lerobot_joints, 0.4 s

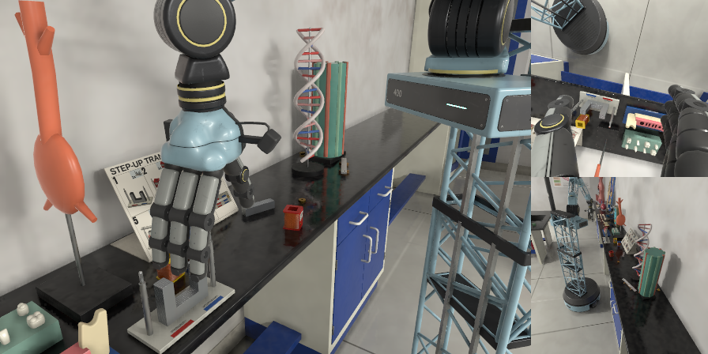R joints -40 40 -19 109 15 37 -41, 618 244 347, -4 -8 -100, 59 80 -9, 152, tips 0 -92 176, 30 90 178, 0 90 178, -30 90 178. Torso joints 888. Base. Camera 631 738 594, -17 -93 -34, -98 18 -2
{"j1.pos": -40.0, "j2.pos": 40.3, "j3.pos": -19.1, "j4.pos": 109.1, "j5.pos": 14.9, "j6.pos": 37.0, "j7.pos": -41.0, "grip.pos": 100, "thumb_x.pos": 0.0, "thumb_y.pos": -92.4, "thumb_z.pos": 176.0, "index_x.pos": 30.3, "index_y.pos": 90.2, "index_z.pos": 178.2, "middle_x.pos": 0.0, "middle_y.pos": 90.2, "middle_z.pos": 178.2, "ring_x.pos": -30.3, "ring_y.pos": 90.2, "ring_z.pos": 178.2, "t1.pos": 888.4, "forward.pos": 0.0, "left.pos": 0.0, "turn_left.pos": 0.0}

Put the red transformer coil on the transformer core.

{"j1.pos": -38.0, "j2.pos": 40.7, "j3.pos": -27.1, "j4.pos": 114.5, "j5.pos": 17.8, "j6.pos": 35.4, "j7.pos": -29.6, "grip.pos": 100, "thumb_x.pos": 0.0, "thumb_y.pos": -92.3, "thumb_z.pos": 176.1, "index_x.pos": 30.3, "index_y.pos": 90.1, "index_z.pos": 178.2, "middle_x.pos": 0.0, "middle_y.pos": 90.1, "middle_z.pos": 178.2, "ring_x.pos": -30.3, "ring_y.pos": 90.1, "ring_z.pos": 178.2, "t1.pos": 887.6, "forward.pos": 0.0, "left.pos": 0.0, "turn_left.pos": 0.0}
